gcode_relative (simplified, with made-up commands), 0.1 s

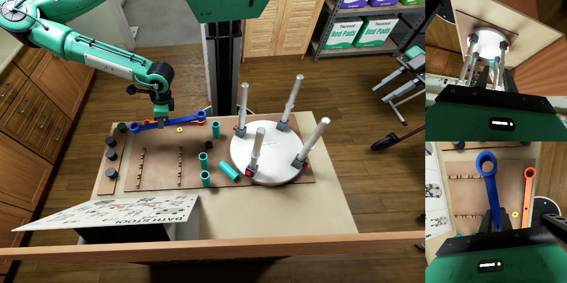R 416 -295 162, 4 -26 -97, -99 -11 -1, 20. L 515 397 314, 8 -63 -77, 99 13 0, 32. Base. Camera 916 -107 766, -54 0 -84, 8 100 -5

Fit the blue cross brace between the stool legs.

T1 G91 G1 X8.2 Y9.1 Z25.5 A0.0 B0.0 C2.3 S15.1
